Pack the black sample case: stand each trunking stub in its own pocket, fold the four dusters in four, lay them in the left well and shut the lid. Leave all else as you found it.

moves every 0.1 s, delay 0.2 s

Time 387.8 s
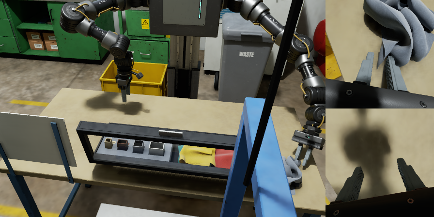C536 R452702539499600495484495401061e401600544 L642719441467577445432521570022e650632532

hold
L500499500500500500478
hold
hold
L500500501
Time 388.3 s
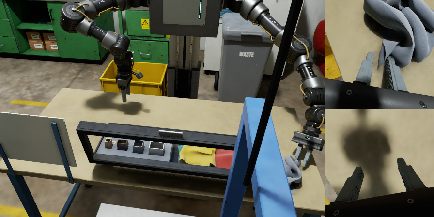C536 R452702539499600495484495401061e401600544 L642719441467577445432521570022e650632532

hold
hold
hold
hold
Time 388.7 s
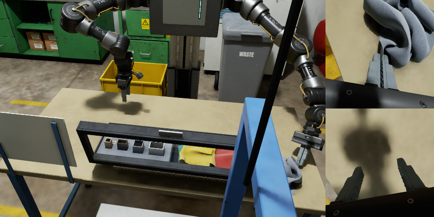C536 R452702539499600495484495401061e401600544 L642719441467577445432521570002e650632532

L500498501
L501495502
L502491504
L503488505
L503484507501500499500
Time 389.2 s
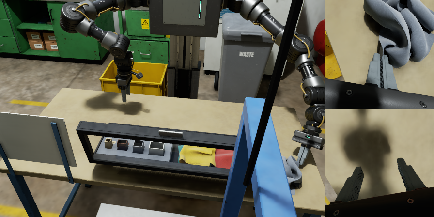C536 R452702539499600495484495401061e401600544 L642718442467577445432521570002e652630533

L502481509502500498500
L501477512504501496500
L501474513506501495500
L500472514507501493500
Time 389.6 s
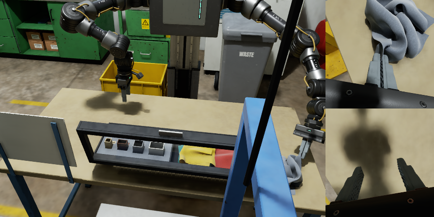C536 R452702539499600495484495401061e401600544 L643710445470580447432521571002e659624538

L500471514507501493500e512472503
L500470514507501492500
L500470515508501492500
L499470516508502492500
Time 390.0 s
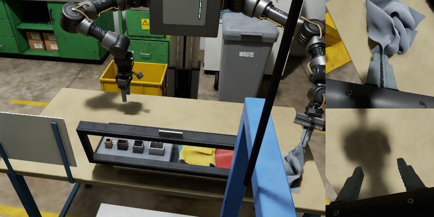C536 R452702539499600495484495401061e401600544 L643698451478587455435521573002e665613539

L498471516507503492500
L495471517505504493500
L493470519504505493500
L492470520503507493500
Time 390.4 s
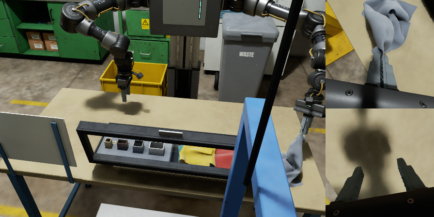C536 R452702539499600495484495401061e401600544 L642686458486592464440521577002e667605540

L490470521503508493500
L489470521503508493500
L489470520503508493500
L490470520503508493500e501482499
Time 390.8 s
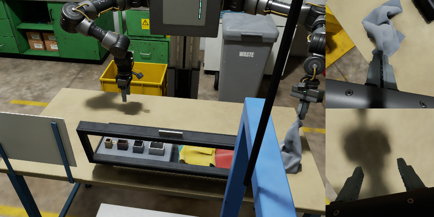C536 R452702540499600495484495401061e401600544 L639673467492595468450524583002e670599543

Re500500500 L490470521503508493500e500477499
L489470521503508493500e500474500
L489470521503508494500e497474498
L488470520503507494500e495471497
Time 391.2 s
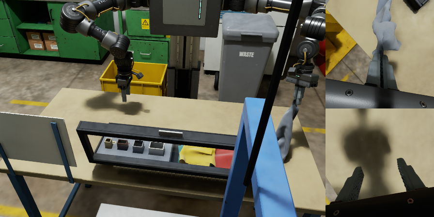C536 R452702539499600495484495401061e401600544 L635661475499596472463526589002e670590543

L486472520503507494500e493470496
L482474519503508494500e491469495
L478476518503508495500e488468493
L475478518503508496500e486467493
